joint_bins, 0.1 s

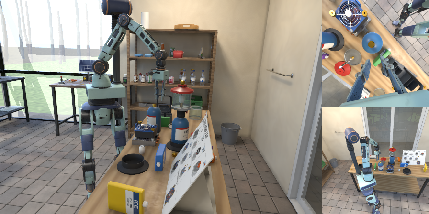R joints -73 26 -27 110 15 48 98, 314 353 237, 0 -1 -100, -86 -50 0, 36. Torso joints 444. Base. Camera 1715 -202 573, -90 36 -26, 37 93 3

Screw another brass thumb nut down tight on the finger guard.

126 134 134 121 127 129 122 67 128 128 128 128
